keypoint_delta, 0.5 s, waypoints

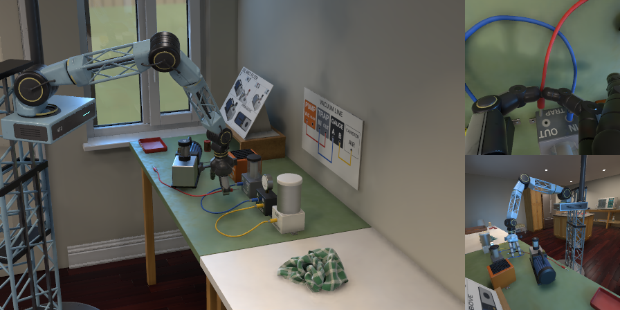R -32 1170 2644, 7 98 17, -21 -16 97, 1, tips 0 -15 158, 30 115 165, 0 9 161, -30 114 165. Base. Camera 1218, 0 36 93, 100 0 0

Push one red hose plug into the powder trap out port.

R525510509493500510490500500t500504498i500499500m500494497r500500500 B500500500
